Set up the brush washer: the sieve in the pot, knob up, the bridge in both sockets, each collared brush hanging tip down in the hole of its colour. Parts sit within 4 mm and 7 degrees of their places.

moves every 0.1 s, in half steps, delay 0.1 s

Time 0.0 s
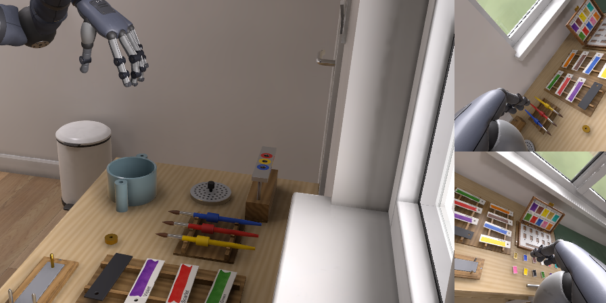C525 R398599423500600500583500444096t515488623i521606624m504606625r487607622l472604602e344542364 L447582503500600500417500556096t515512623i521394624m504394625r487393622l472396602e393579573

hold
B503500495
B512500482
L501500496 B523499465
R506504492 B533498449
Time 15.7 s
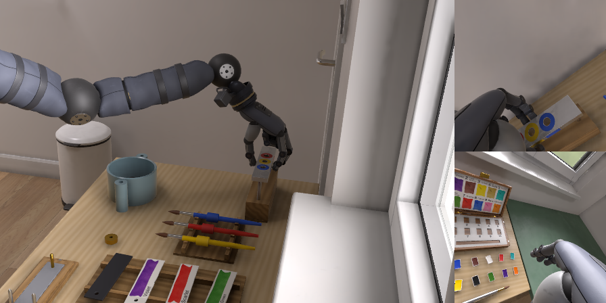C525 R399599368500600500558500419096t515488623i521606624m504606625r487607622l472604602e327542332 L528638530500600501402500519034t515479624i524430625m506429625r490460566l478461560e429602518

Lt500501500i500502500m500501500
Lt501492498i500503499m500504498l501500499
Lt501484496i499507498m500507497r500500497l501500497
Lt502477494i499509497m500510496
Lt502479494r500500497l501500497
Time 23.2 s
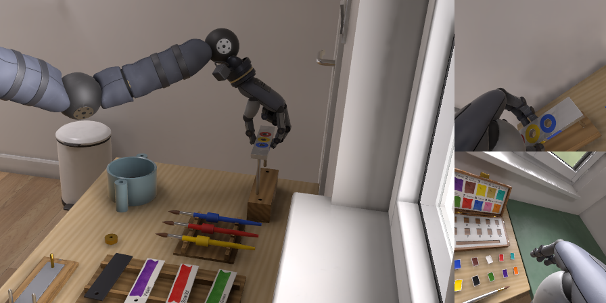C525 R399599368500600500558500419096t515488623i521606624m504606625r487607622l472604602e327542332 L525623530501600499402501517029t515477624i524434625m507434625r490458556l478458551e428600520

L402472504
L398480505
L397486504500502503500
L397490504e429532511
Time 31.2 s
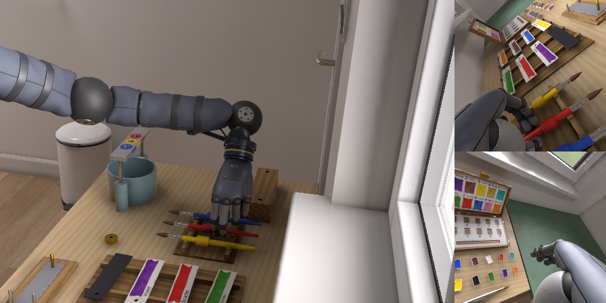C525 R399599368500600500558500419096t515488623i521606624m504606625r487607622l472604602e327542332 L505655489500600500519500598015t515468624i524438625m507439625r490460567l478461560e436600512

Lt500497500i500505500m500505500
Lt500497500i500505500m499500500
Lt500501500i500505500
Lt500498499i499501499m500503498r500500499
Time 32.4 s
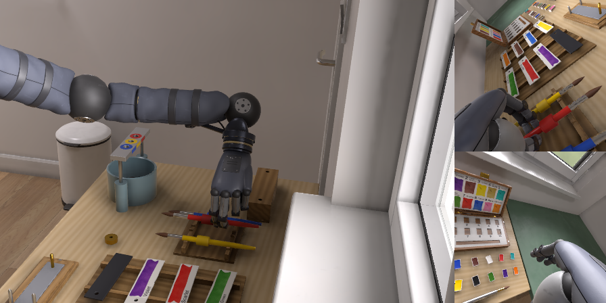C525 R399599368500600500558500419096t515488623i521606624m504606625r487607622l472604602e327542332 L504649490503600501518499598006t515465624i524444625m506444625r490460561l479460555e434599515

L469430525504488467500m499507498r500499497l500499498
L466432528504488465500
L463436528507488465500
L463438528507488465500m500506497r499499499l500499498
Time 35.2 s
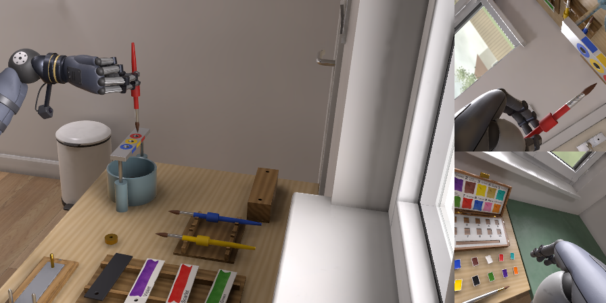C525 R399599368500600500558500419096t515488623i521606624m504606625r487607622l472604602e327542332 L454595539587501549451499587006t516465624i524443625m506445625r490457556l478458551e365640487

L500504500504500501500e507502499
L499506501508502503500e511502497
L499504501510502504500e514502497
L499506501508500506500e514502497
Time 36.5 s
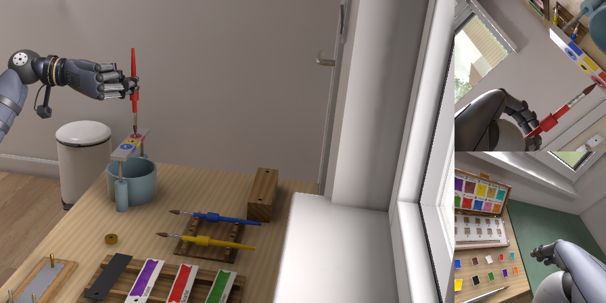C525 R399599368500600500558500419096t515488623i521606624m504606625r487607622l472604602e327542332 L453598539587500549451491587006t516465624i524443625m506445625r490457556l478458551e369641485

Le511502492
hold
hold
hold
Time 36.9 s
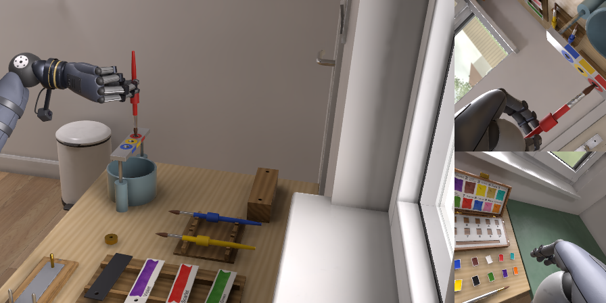C525 R399599368500600500558500419096t515488623i521606624m504606625r487607622l472604602e327542332 L453600539587500549451491587006t516465624i524443625m506445625r490457556l478458551e372641483

L500514500
L500530500
L500540500e513508468
L500544500t499488496i499505498m500506497e531508461
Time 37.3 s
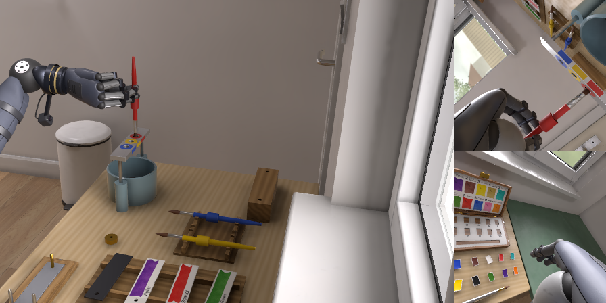C525 R399599368500600500558500419096t515488623i521606624m504606625r487607622l472604602e327542332 L453604539587500549451491587006t516465624i524443625m506445625r490457556l478458551e371642481

L501548499e538506459
L501546499e534504463
L500540500e521502473
L499534501e507502482
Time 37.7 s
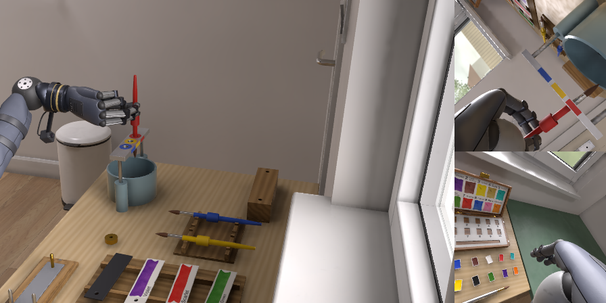C525 R399599368500600500558500419096t515488623i521606624m504606625r487607622l472604602e327542332 L453614539587500549451491587006t515465624i524444625m506445625r490457556l478458551e378643472

L499528501e506500486
L500524500e511500486
L500514500e510500490
hold
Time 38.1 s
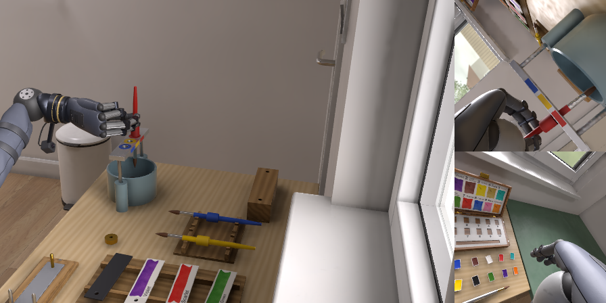C525 R399599368500600500558500419096t515488623i521606624m504606625r487607622l472604602e327542332 L453620539587500549451491587006t515465624i524444625m506445625r490457556l478458551e380643469

L500500500500500503500
hold
L500500500500500500500
hold
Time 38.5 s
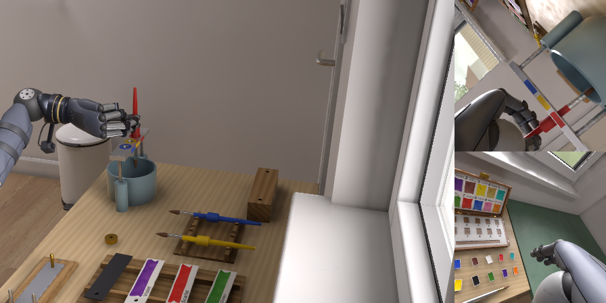C525 R399599368500600500558500419096t515488623i521606624m504606625r487607622l472604602e327542332 L453620539587501549451490587006t515465624i524444625m506445625r490457556l478458551e381643469

Lt500489497i499504499
L499500499t500495499i500502500m500503499
L497500500t500501500i500500499m500499500
L497500500t500501500i500499500m500498500
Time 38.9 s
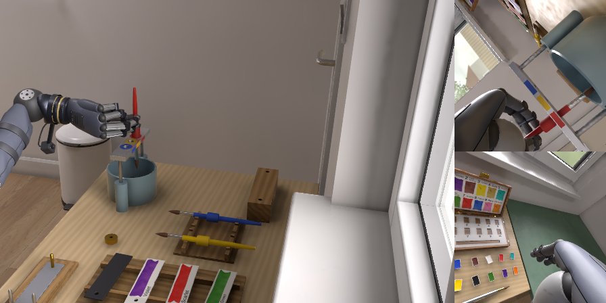C525 R399599368500600500558500419096t515488623i521606624m504606625r487607622l472604602e327542332 L453620539587501549451491587007t515466624i524443625m506445625r490457556l478458551e381643468

Lt500502500i500497500m500497500
Lt500503500i500496500m500497500
Lm500497500
L492498494t500501500i500497500m500496500r500500503l500501501e507500493
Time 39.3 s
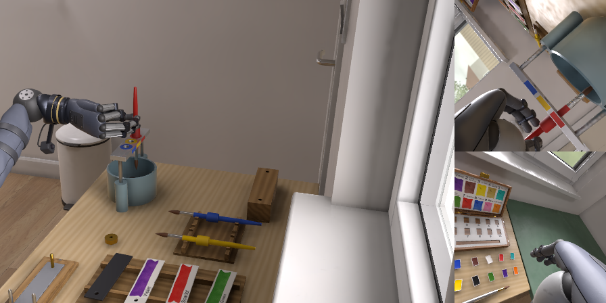C525 R399599368500600500558500419096t515488623i521606624m504606625r487607622l472604602e327542332 L453620539587501549451491587014t515469624i524440625m506441625r490457556l478458551e380643468

L480498489m500496500r500501504l501502505e517500480
L472496477499500504500r500504505l500501504e520500475
L469494466499504510500t500501500i500499500r500502505l500501503e517498477
L486492460497506520500t500502500i500497500m500498500r500499504l501502503e511498492
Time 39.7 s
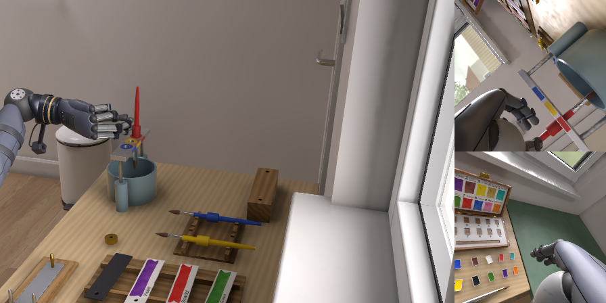C525 R399599368500600500558500419096t515488623i521606624m504606625r487607622l472604602e327542332 L448619536587503549452490587017t515469624i524437625m506437625r490460561l478460555e383643465

L513488459494508528500m500498500r500499503l501502503e506500511
L534486461491510534500r500500502e507500533
L545486463493512535500t500501500l500500501e512498547
L548488466493512535500r500501501l500499501e518496555
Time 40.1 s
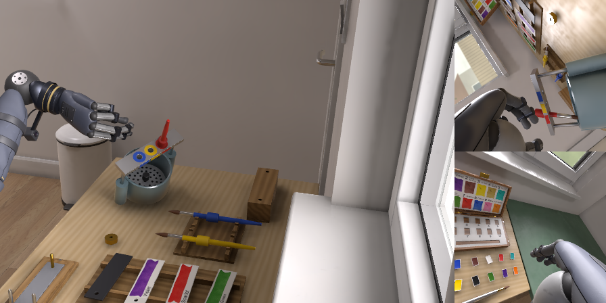C525 R399599368500600500558500419096t515488623i521606624m504606625r487607622l472604602e327542332 L452618527587524542460484590021t515471624i524435625m506435625r490459565l479462558e385643466

L548490466491510534500e508494571
L548490466491510534500l500499501e494490588
L551492466493512535500e495482600
L551494466493512535500e505470605
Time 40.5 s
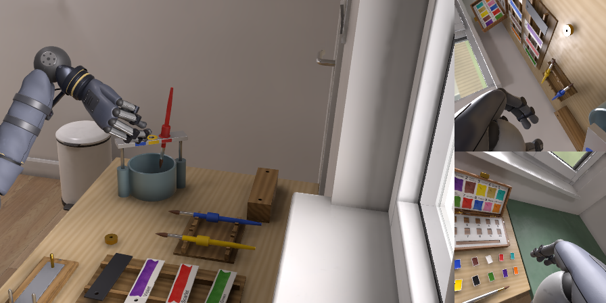C525 R399599368500600500558500419096t515488623i521606624m504606625r487607622l472604602e327542332 L462616519581548534472480594022t515472624i524435625m506435625r490460566l479461559e386642481

L551496466491512534500e514462605
L550496465491512534500e523454601
L550498465491512534500e533446594
L551500464491510534500e541440587
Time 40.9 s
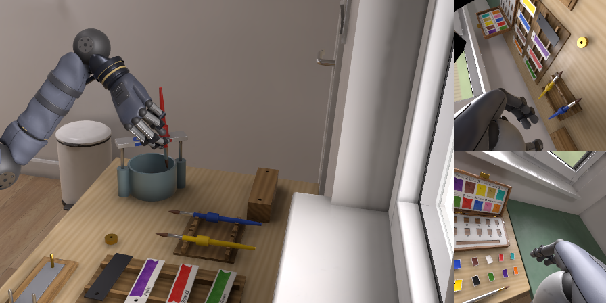C525 R399599368500600500558500419096t515488623i521606624m504606625r487607622l472604602e327542332 L473617511567570524486480597022t515472624i524435625m506435625r490460566l479461559e389634504

L550502462491510534500e546434578
L550504462491512534500e553430568
L547506462491512534500e558426558
L547508462491510534500e562424546
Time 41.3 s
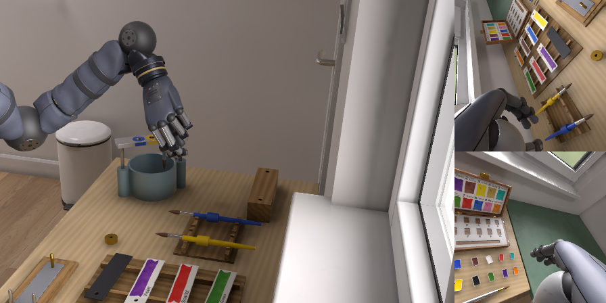C525 R399599368500600500558500419096t515488623i521606624m504606625r487607622l472604602e327542332 L483618502548586515499483599022t515472624i524435625m506435625r490460566l479461559e400620521

L545512461491510534500e569436522
L544516459491510534500
L543520458491512534500
L541524459491512534500
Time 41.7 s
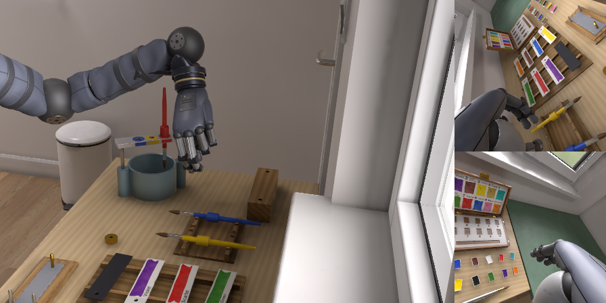C525 R399599368500600500558500419096t515488623i521606624m504606625r487607622l472604602e327542332 L492622493524597507510491599022t515472624i524435625m506435625r490460566l479461559e415606526

L538528462491510534500
L536540459493508527500
L534558455497506517500
L529570461499502507500
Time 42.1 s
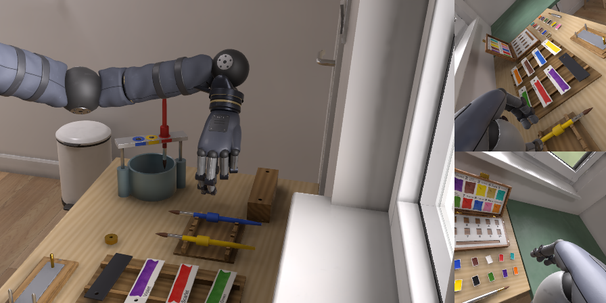C525 R399599368500600500558500419096t515488623i521606624m504606625r487607622l472604602e327542332 L499630484502600501519499598022t515472624i524435625m506435625r490460566l479461559e430597520

L517572472499500501500
L507562484
L503544494
L500524497
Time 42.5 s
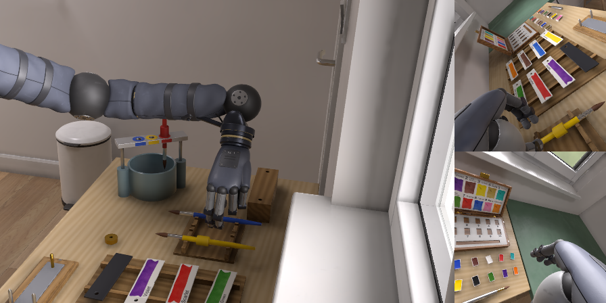C525 R399599368500600500558500419096t515488623i521606624m504606625r487607622l472604602e327542332 L503644479499600500519500598022t515472624i524435625m506435625r490460566l479461559e435598515

L499510499
hold
hold
L500514500
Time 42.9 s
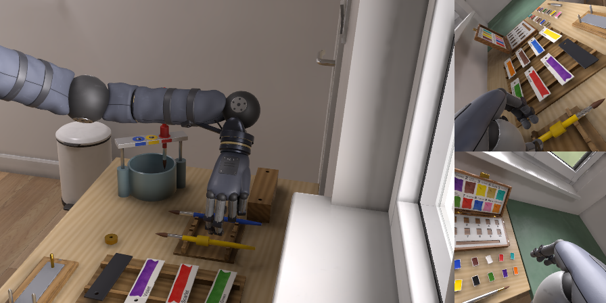C525 R399599368500600500558500419096t515488623i521606624m504606625r487607622l472604602e327542332 L503646478500600500519500598022t515472624i524435625m506435625r490460566l479461559e435600514

L501530501
L501534501
L500530500t500496500i500503500m500504500
L499526499t500495500i500504500
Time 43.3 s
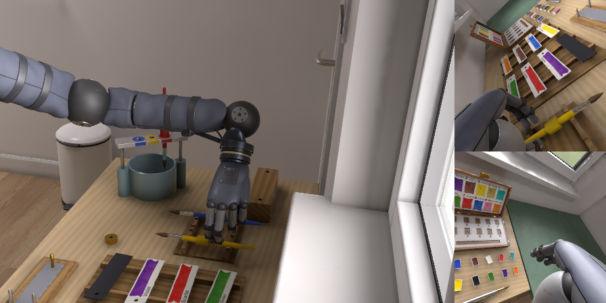C525 R399599368500600500558500419096t515488623i521606624m504606625r487607622l472604602e327542332 L503652479500600500519500598022t515471624i524435625m506435625r490460566l479461559e435601513

L500522500i500504500m500505500
L500512500t500496500i500504500m500505500
Lt500496500i500504500m500505500
Lt500496500i500504500m500505500
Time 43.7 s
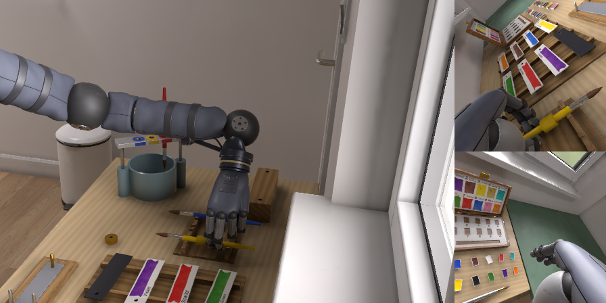C525 R399599368500600500558500419096t515488623i521606624m504606625r487607622l472604602e327542332 L503656479500600500519500598010t515466624i524440625m506441625r490460566l479461559e435602512

Lt500501500i500505500m499500500
Li500505500
Lt500494498i499501499m500504498
Lt501488497i498502499m500506498r500499498l500500498
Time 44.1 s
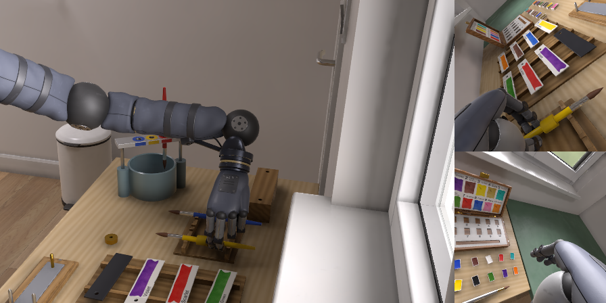C525 R399599368500600500558500419096t515488623i521606624m504606625r487607622l472604602e327542332 L503656478500600500519500598009t515467625i525444626m506442625r490460566l479461559e435602512

Lt501485495i498505497m500507497r500500497l501500497
L499496501t501487496i499506497r500500497
L500484500i499507497m500507497r500500497l501499498
L500466500i499506498r500500497l501500498e500484514
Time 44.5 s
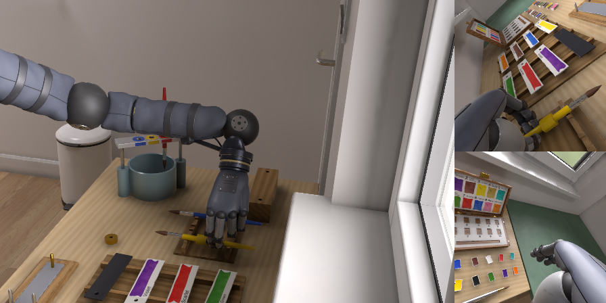C525 R399599368500600500558500419096t515488623i521606624m504606625r487607622l472604602e327542332 L503655479500600500519500598006t515464624i524443625m506443625r490460563l479461556e434602512

L494444503r500500497l500500498
L489426506499500499500
L477412511499500496500m499507497r500500497l500500498
L467408518499500490500
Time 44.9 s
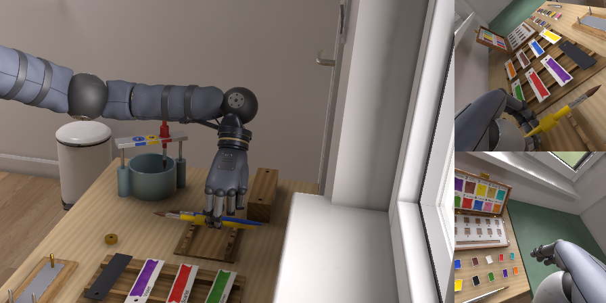C525 R399599368500600500558500419096t515488623i521606624m504606625r487607622l472604602e327542332 L501642480501600500519500598006t515464624i524443625m507443625r490460560l479460554e433599516

L462420524499498479500r500499498l500499498
L460436525500496469500
L459444527499494465500
L459448529499494465500r499499499l500499499
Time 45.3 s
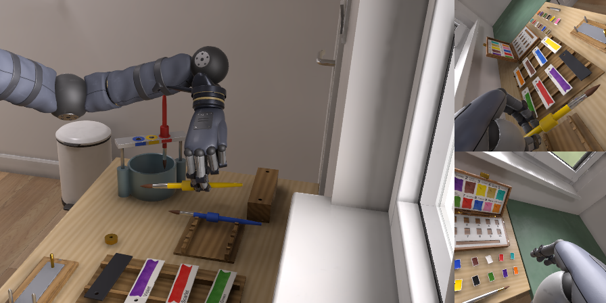C525 R399599368500600500558500419096t515488623i521606624m504606625r487607622l472604602e327542332 L494626485519598499517497599006t515464624i524443625m506443625r491459557l479459552e423602523

L459450532499494465500
L459454535499494465500
L459456538500494463500i499505498r500498499
L457458539500494463500
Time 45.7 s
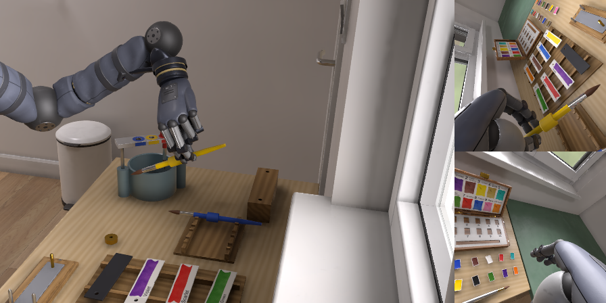C525 R399599368500600500558500419096t515488623i521606624m504606625r487607622l472604602e327542332 L486615492545589500511495599006t515464624i524443625m506443625r490458557l478459551e408610526

L457462542497496463500
L460464545497496463500
L462466546499494465500
L462468549499494465500
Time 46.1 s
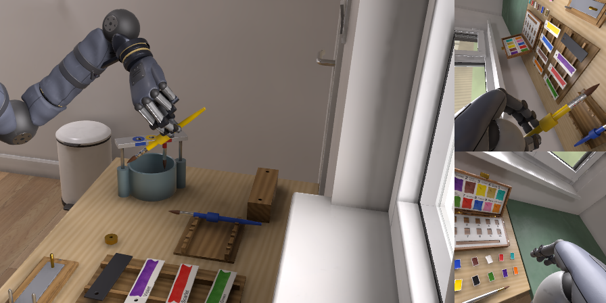C525 R399599368500600500558500419096t515488623i521606624m504606625r487607622l472604602e327542332 L478605502569573501505494600006t515464624i524443625m506444625r490457556l478459551e394618525

L463470551499494465500
L464472552499494465500
L467476555499496465500
L470478558499496462500t500488496i499505499m499508496
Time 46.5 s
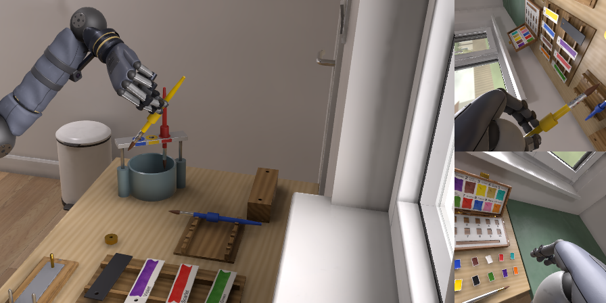C525 R399599368500600500558500419096t515488623i521606624m504606625r487607622l472604602e327542332 L471598513585552504499494600006t515464624i524443625m506444625r490457556l478459551e383625519

L473482561499494462500
L474486562499494465500
L476490563499494465500
L480494565497494463500
